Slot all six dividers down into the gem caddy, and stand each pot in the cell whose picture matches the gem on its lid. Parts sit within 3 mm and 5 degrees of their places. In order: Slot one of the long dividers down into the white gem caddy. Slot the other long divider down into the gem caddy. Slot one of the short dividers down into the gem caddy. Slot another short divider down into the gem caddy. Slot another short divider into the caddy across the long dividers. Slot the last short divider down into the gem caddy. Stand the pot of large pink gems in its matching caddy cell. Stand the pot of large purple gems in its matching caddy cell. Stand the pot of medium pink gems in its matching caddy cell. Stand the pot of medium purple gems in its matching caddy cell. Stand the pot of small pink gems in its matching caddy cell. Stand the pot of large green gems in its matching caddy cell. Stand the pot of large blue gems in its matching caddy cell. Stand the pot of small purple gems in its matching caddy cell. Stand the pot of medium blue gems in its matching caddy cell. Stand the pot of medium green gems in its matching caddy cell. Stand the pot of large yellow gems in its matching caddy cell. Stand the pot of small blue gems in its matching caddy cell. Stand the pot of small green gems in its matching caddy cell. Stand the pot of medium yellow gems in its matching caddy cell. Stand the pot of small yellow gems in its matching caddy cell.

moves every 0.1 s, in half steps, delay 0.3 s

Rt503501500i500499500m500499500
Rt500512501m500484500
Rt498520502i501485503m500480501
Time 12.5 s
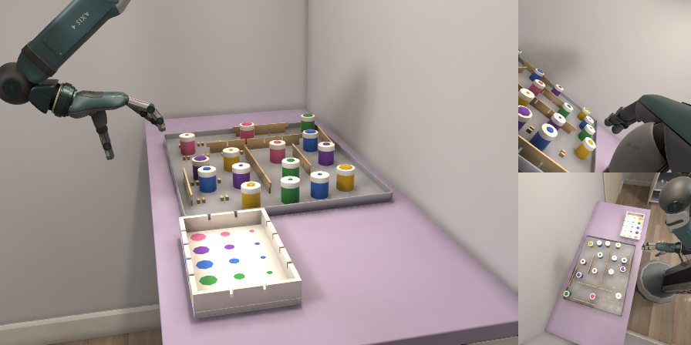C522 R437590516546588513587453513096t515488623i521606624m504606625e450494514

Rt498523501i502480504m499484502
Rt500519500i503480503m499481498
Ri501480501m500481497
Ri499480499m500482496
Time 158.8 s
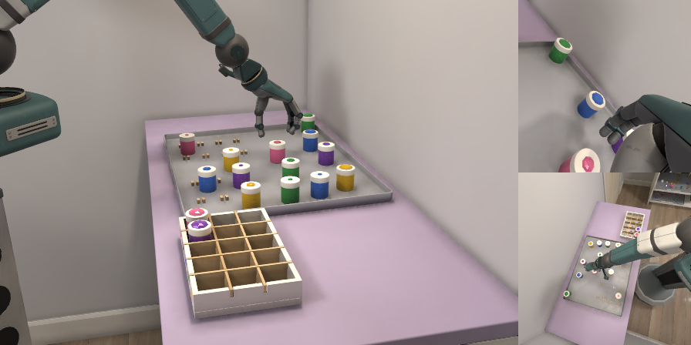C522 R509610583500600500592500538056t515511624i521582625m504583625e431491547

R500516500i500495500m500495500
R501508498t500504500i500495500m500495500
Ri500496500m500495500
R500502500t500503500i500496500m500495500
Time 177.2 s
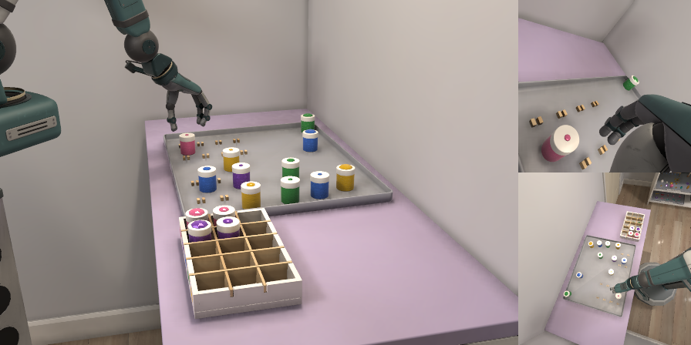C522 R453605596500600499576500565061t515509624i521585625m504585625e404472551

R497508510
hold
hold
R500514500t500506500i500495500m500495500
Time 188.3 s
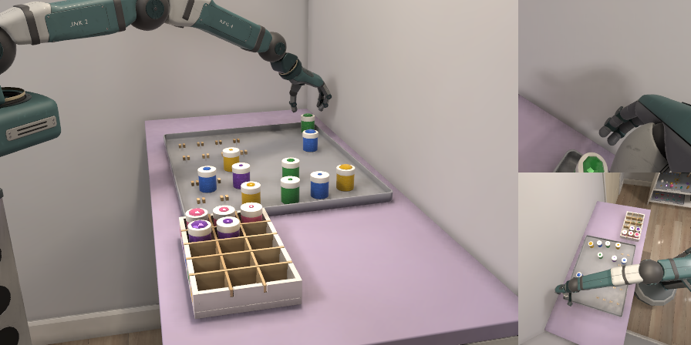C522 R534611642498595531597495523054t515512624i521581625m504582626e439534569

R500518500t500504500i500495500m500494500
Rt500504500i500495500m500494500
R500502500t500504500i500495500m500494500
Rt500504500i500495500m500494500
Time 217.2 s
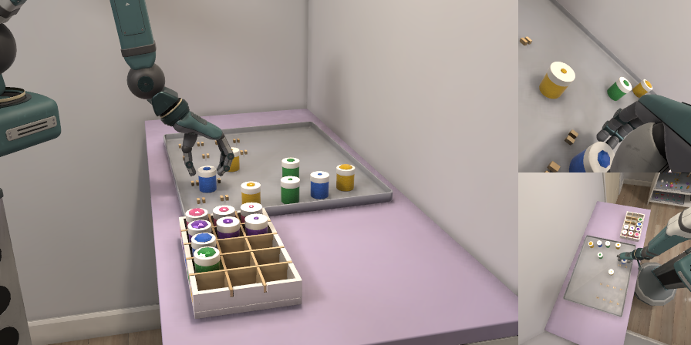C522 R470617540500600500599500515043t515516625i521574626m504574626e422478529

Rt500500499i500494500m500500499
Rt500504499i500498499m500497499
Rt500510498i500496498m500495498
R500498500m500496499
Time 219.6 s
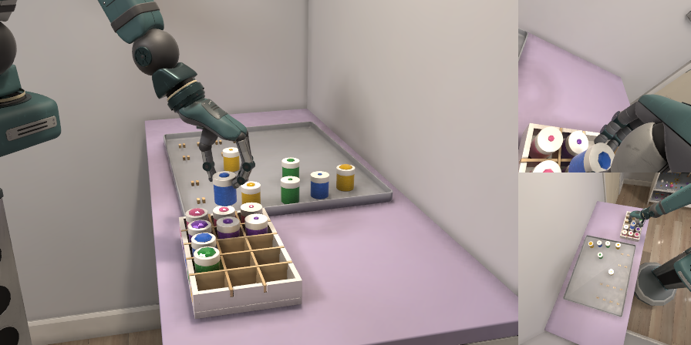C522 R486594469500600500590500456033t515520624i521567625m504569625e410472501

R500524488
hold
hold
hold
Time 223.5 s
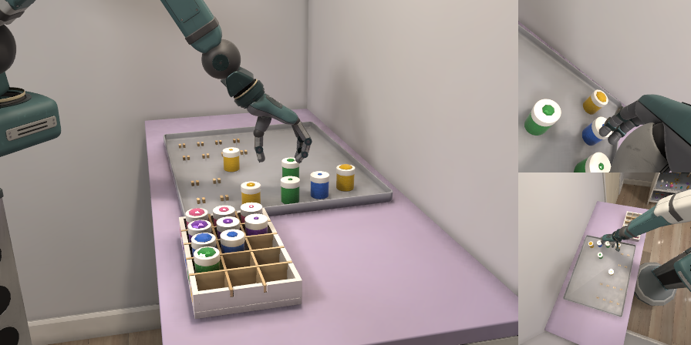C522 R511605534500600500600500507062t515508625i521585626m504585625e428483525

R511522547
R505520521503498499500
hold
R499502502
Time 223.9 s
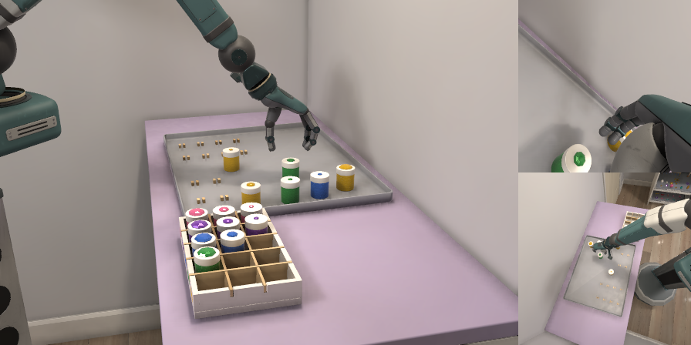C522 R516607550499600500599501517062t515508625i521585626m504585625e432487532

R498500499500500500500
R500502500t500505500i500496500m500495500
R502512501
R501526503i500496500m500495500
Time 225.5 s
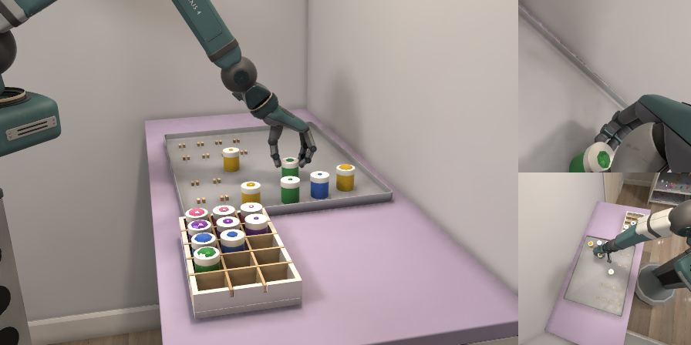C522 R516616551500600500599500517035t515520625i521569626m504571626e436493533

R500498500t501511498i499493498m501495499
R498480499
R498458495
R495440477500504500500m500496499
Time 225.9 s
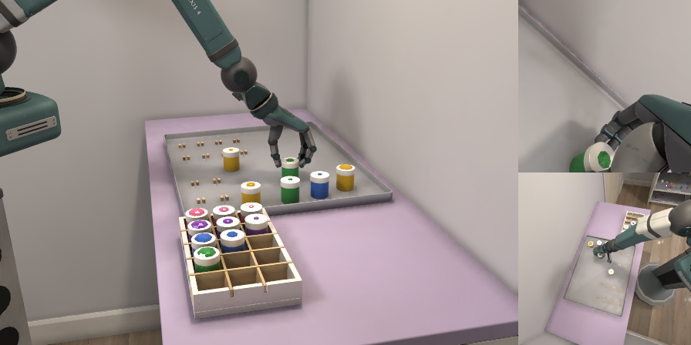C522 R516616551500600500599500517034t515521625i521568625m504570625e436493533

R488436455500508500500
R481448426500514500500
R475468404500518500500
R475482392500520500500
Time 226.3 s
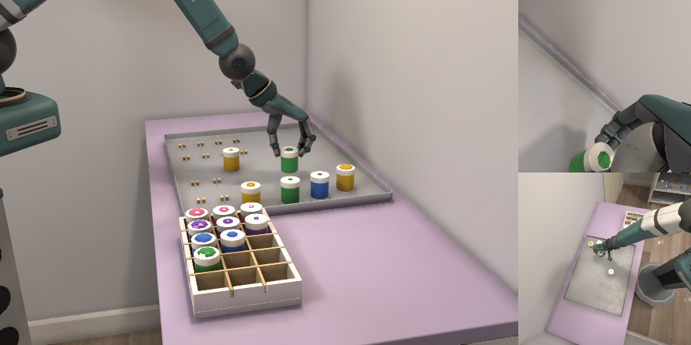C522 R515606547500600500599500514034t515521625i521568625m504570625e431486530

R475486388499522502500
R473486387499522502500t500512498i500492499m500495499
R471488386499522502500t500513497i500492498
R473486387500522500500t501515497i500491498m500494498
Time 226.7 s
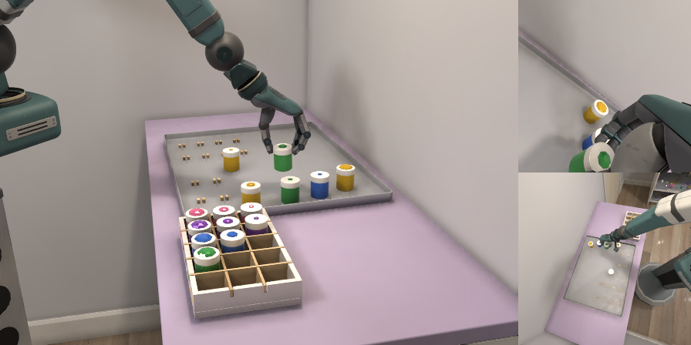C522 R510601527500600500600500501033t515521625i521568625m504570625e425480522

R473488387500524500500
R472486384500524500500
R471486383499524502500
R472486384499522502500
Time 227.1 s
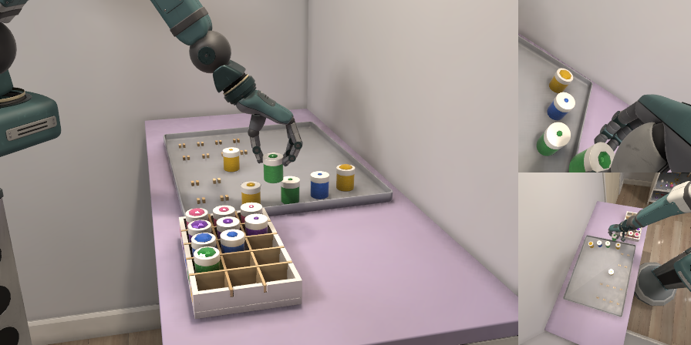C522 R505598505500600501599500484033t515521624i522568626m503570625e421477513

R472486384498524499500
R472486384498524499500
R471486386500522500500
R472486384499522502500
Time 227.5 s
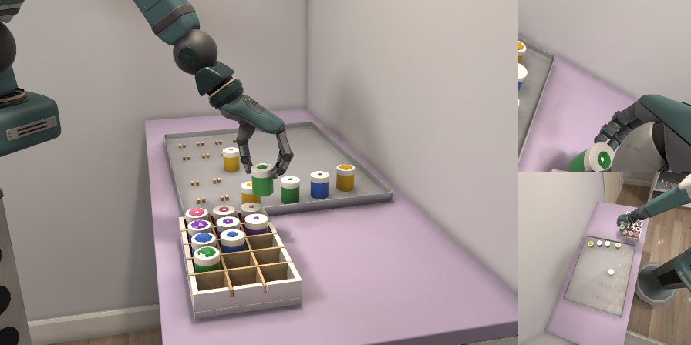C522 R499595482500600501595500468033t515521624i522568626m503570625e417475505

R470488385499522502500
R472498393498522499500
R475510404498518499500
R484526434500512500500
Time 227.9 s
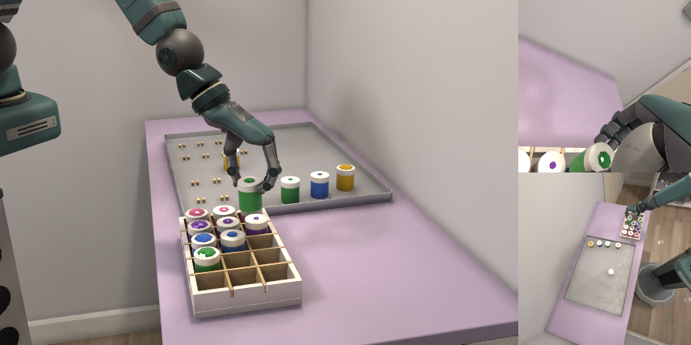C522 R494593460500600501588501453033t515521624i522568626m503570625e414476498

R490536465500506500500
R495526488t501513497i499492498m501495498
Rt500510498i499494499m501496499
hold
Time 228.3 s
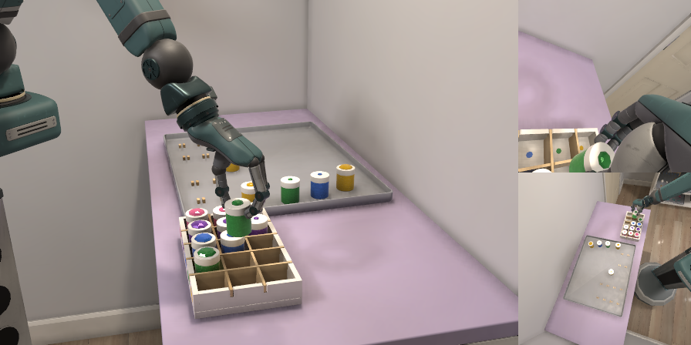C522 R491597446500600501583500445033t515521624i522568626m503570625e415479491

hold
R500518500t501511498
R499536502
R499548502
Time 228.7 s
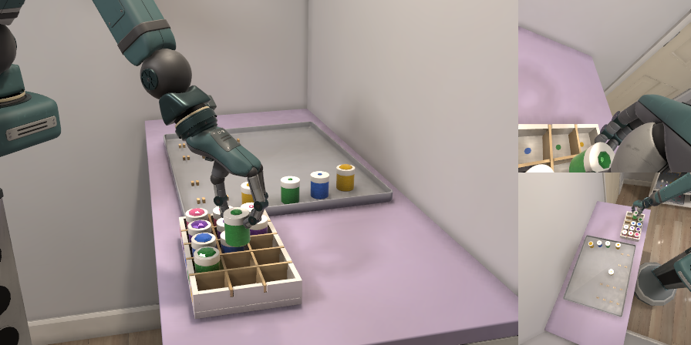C522 R491598446500600500583500445033t515521624i521568626m504570626e416480490

R500548500
R500548500
R500544500
R500534500
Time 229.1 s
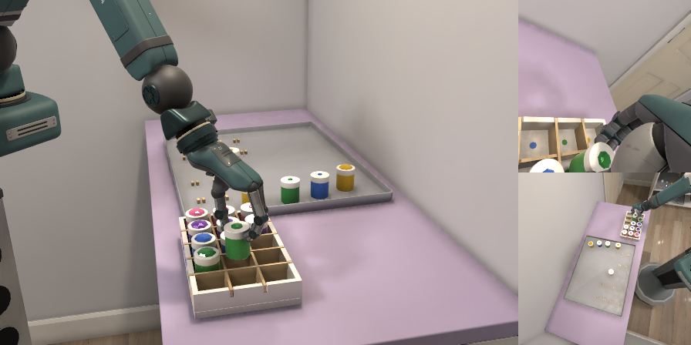C522 R490607446500600500583500445033t515521624i521568626m504570626e420484488

R500524500
hold
hold
hold
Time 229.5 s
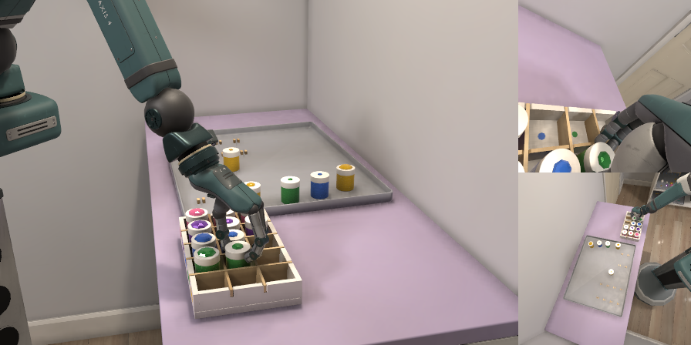C522 R490614446500600500583500445033t515521624i521568626m504570626e423489486

R500504500t501510499m500496499
Rt500503500i500498500m500499500
Rt500499500i500501500m500501500
R500498500t500497500i500504500m500504500
R499474502t500495500i500506500m500506500
R504452509500498500500t500486499i500518499m500515499
R523456540497488501500t500490500i500515500m500512500
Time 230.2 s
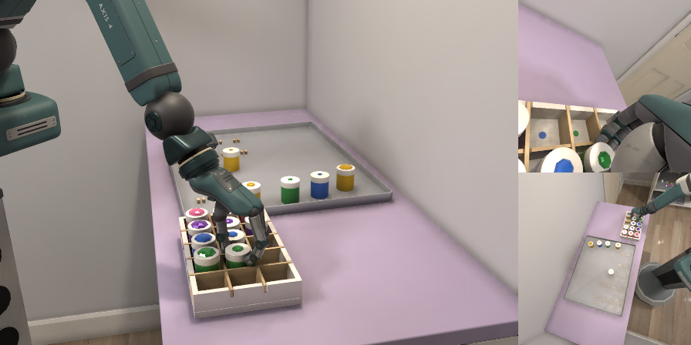C522 R491615446500600500583500445036t515519625i521569626m504571626e423489485

R544476574497478501500t500494500i500509500
R557490595496474503500i500502500
R559494601499474502500t500501500
R560496602499474502500
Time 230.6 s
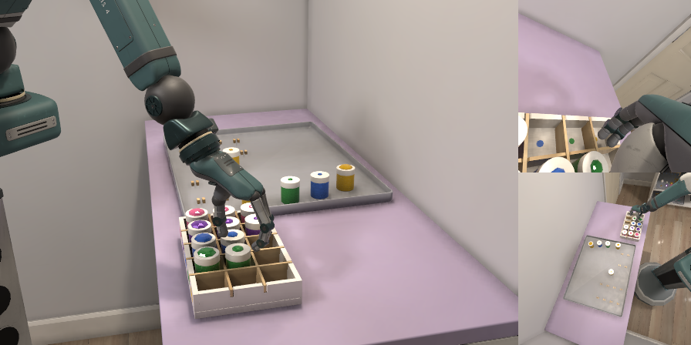C522 R493607451500600499586500449062t515508624i521585626m504584625e422484491

R562498603497472501500
R561498604497472501500
R560498606497474501500
R559498604498474499500
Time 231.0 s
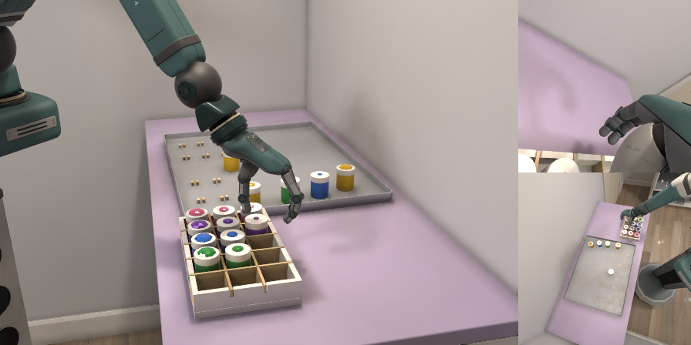C522 R505606470499600497594500466062t515508624i521585626m504585626e427485499

R561498604498474499500
R561496604498476499500
R558496605498476499500
R559496604498476499500
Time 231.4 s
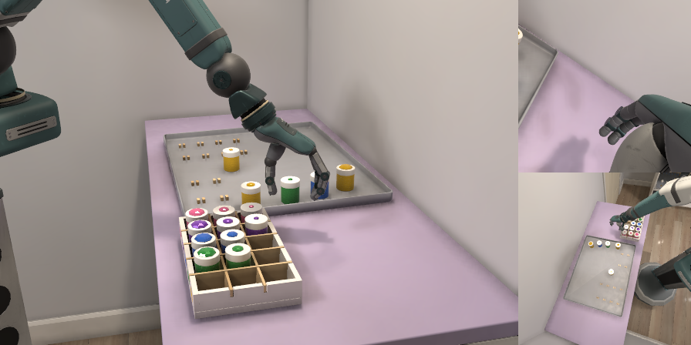C522 R517606490499600495599500485062t515509624i521585626m504585626e432488508

R558498605497476501500
R559496604498478499500
R558496603496478498500
R555498599496480498500
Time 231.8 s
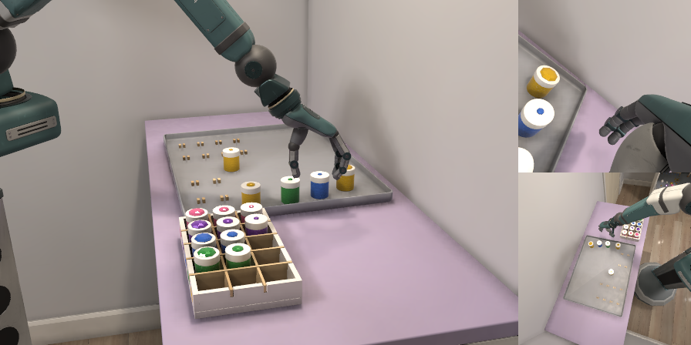C522 R529605511500600493600500502062t515509624i521585626m504585626e437493517

R552500592498482499500
R539512567498488499500
R522524539499492497500
R506520517
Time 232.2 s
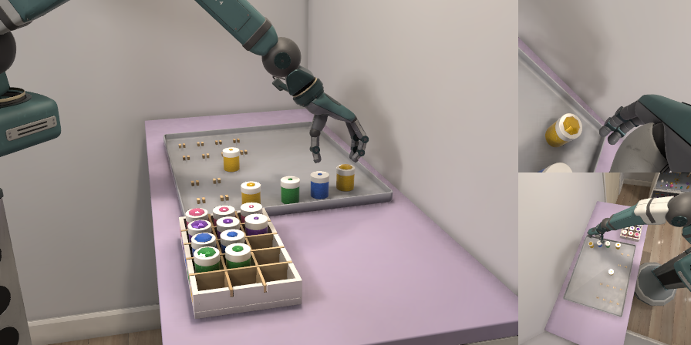C522 R541605531501600490599501517062t515509624i521585626m504585626e442501525

R502508505
hold
hold
R501512503t500505500i500496500m500495500
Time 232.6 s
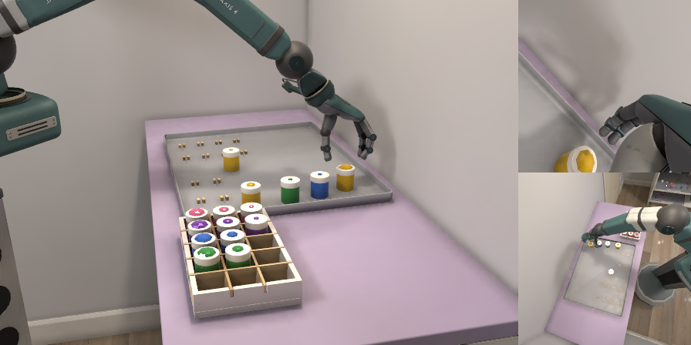C522 R545608538502599490598500522062t515509624i521585626m504585626e444505527

R501526503
R501536503i500496500m500495500
R502534501t500504500i500496500m500495500
R500526500t500504500i500495500m500495500
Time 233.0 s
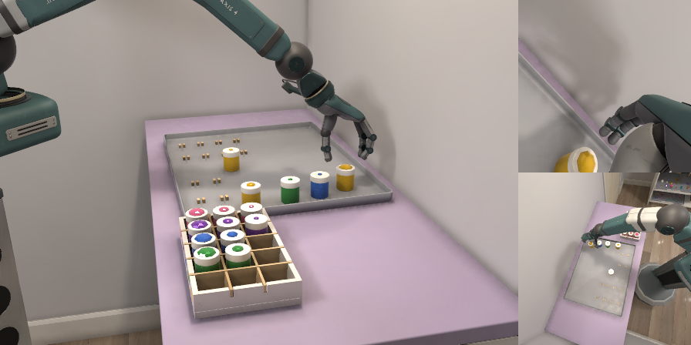C522 R545610538503599490598500522058t515511624i521583626m504583626e445507528

R500516500t500504500i500495500m500495500
R500508500t500504500i500495500m500494500
Rt500504500i500494500m500494500
Rt500504500i500494500m500494500
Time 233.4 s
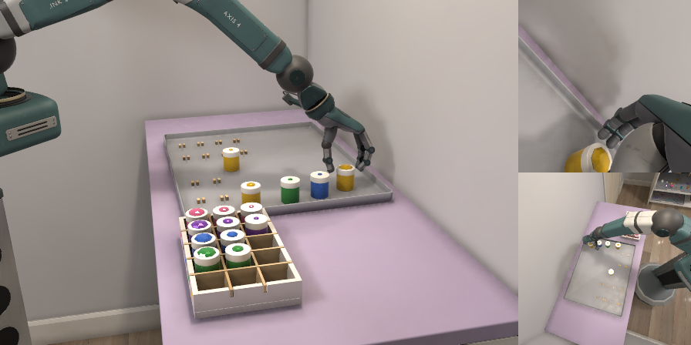C522 R545616539503599490598500522047t515516624i521578626m504577626e447510528

Rt500504500i500494500m500494500
Rt500499500i500494500m500499500
Rt500499500i500493500
Rt500502499i500498499m500498499
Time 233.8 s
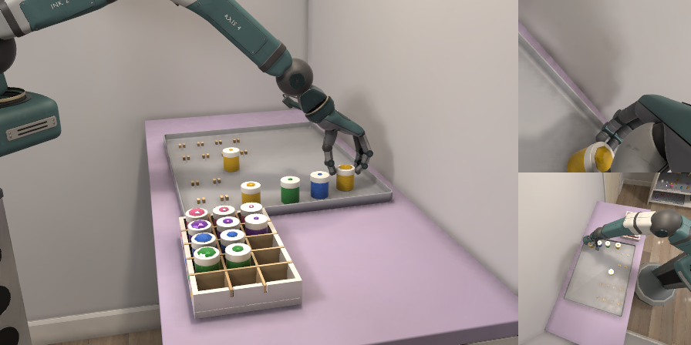C522 R546617539503599490598499522037t515519625i521571626m504571626e447510528

Rt500509499i500497499m500496499
R500498500t501511499i500497499m500496499
R500482500t501509499
R498460499t501509499i500495499m500496499
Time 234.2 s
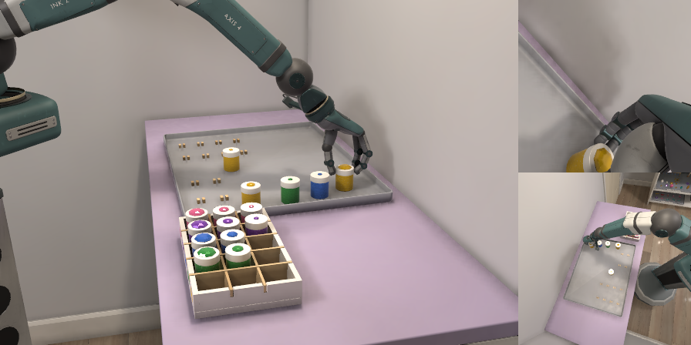C522 R546617539503599490598500522036t515518624i521567626m504569626e447510528

R492438489500502500500t500510498i499494498m500495498
R486426476499504502500
R473432453499508502500t500511498
R461448435500510500500t500512498i500494499
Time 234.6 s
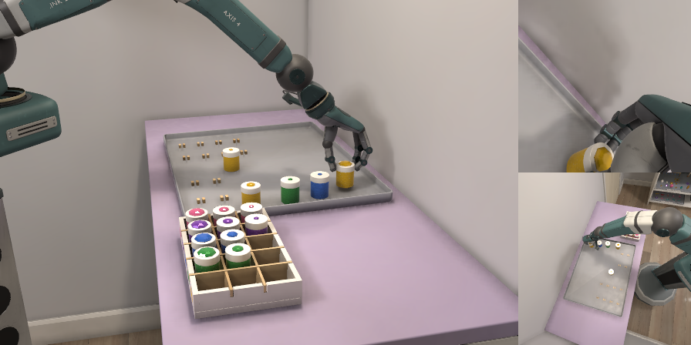C522 R545612538503599490598499522034t516520625i522568626m504569626e445506527

R451470418500514500500i500493499m501495499
R445486408499516502500t500514497i500492498
R443494405499516502500
R443496405499516502500m500494498
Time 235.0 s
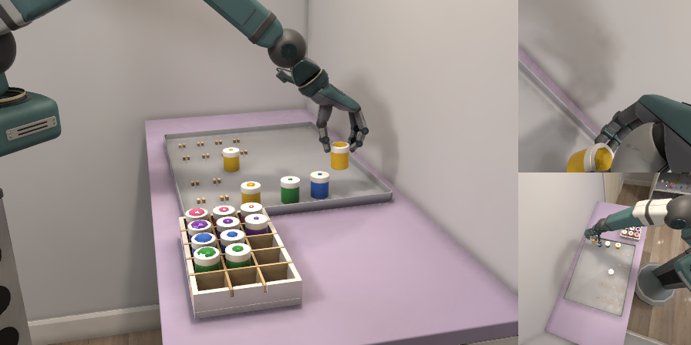C522 R539599528502599490599499516033t516520624i521567625m503569625e438494522

R444496403500518500500
R444496403500518500500
R442496402499518502500
R442496402499520502500
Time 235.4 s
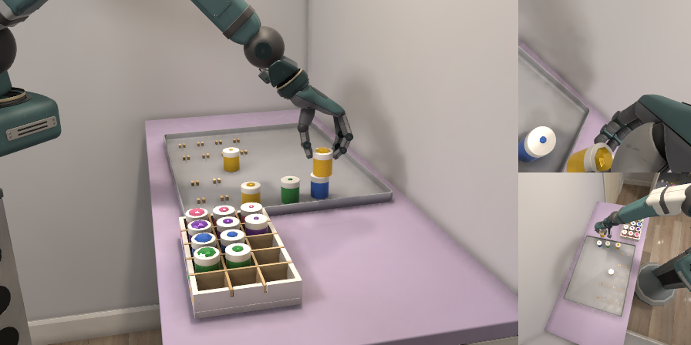C522 R528598509501599490600500505033t515520624i521567625m504569626e432487515

R442496402500520500500
R443496400500520500500
R442496402499520502500
R443494400499522502500
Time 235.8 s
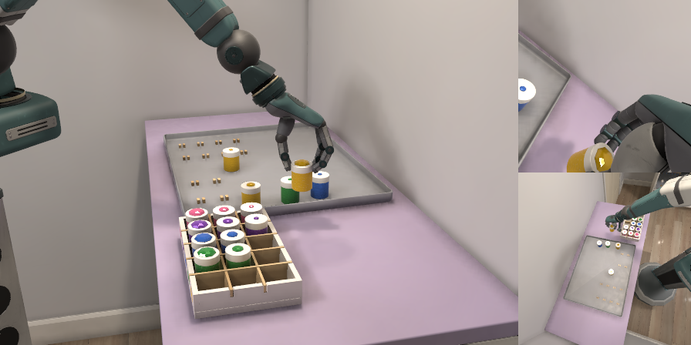C522 R516597490500599490600500491033t515520624i521567625m504569626e425482507

R442496402499522502500
R442496402500522500500
R440496401500522500500
R440496401499522502500
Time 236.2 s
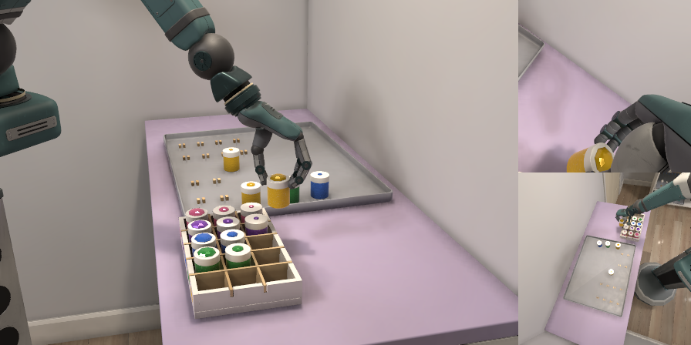C522 R505596471498600490597500476033t515520624i521567625m504569626e420479500

R440496401499522502500
R442496402500522500500
R443496405500520500500
R448500412499518502500
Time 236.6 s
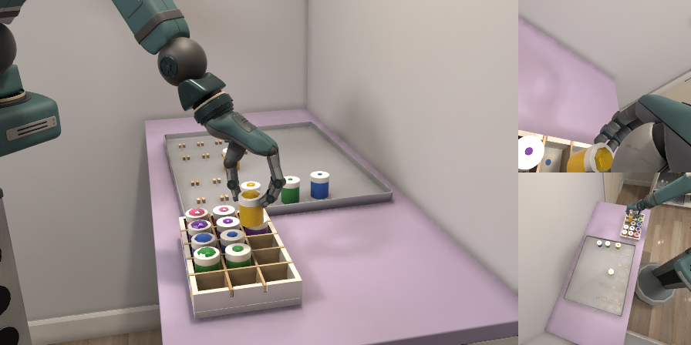C522 R493596452496600491592500462033t515520624i521567625m504569626e415478493

R462512436500514500500
R476524464498508499500
R488520484
hold
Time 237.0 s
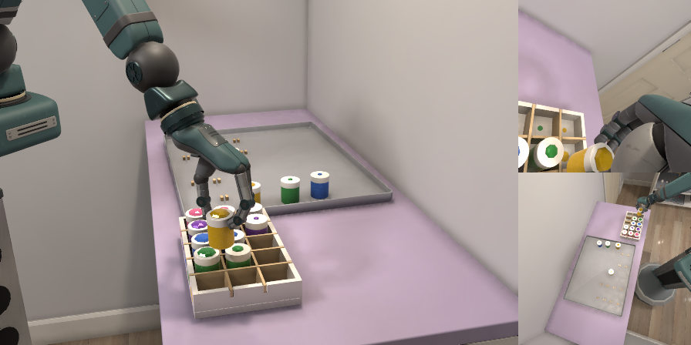C522 R483596434494599492586501449033t515520624i521567625m504569626e412479487

hold
hold
R501518498
R503536499
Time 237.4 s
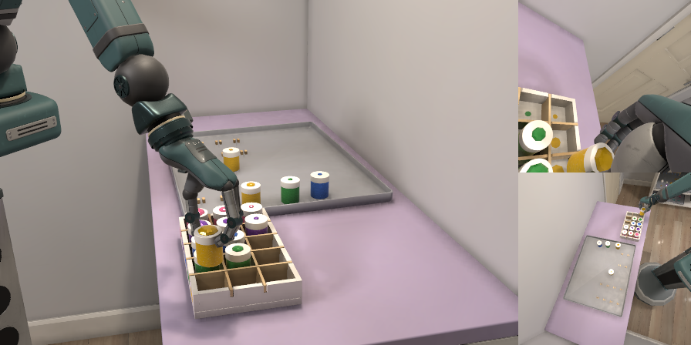C522 R481599431495599491585500447033t515520624i521567625m504569626e412480485

R503548499
R502548501
R500546500500500500500
R499544502
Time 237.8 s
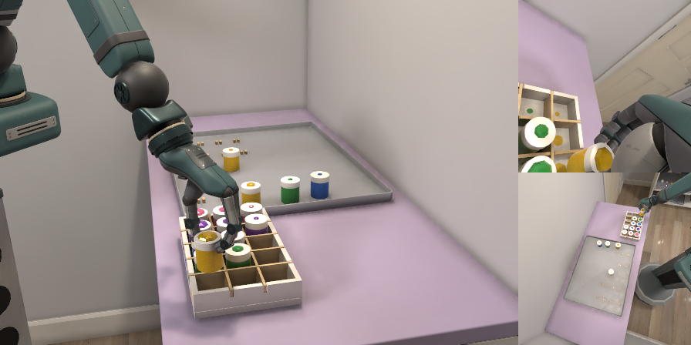C522 R481603431495599491585500447033t515520624i521567625m504569626e415483483

R500534500
R500524500
R500512500
hold
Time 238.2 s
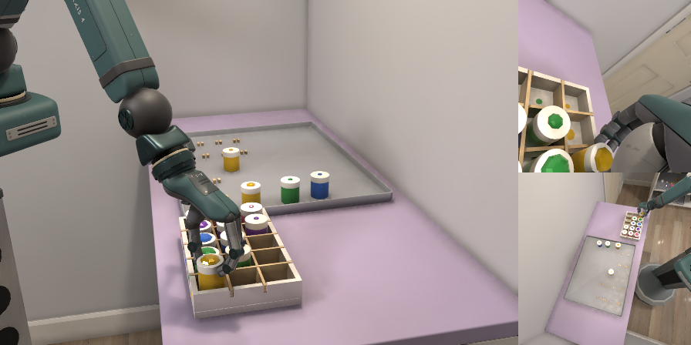C522 R481613431494599491585500447033t515520624i521567625m504569626e419488480

hold
R499504502t500511499i499495499m501495499
R499506502t500504500i500498500m500498500
R499504502t500499500i500501500m500501500
R499498502t500497500i500503500m500503500
R499476502t500495500i500505500m500505500
R503454504t500486500i500518500m500515500
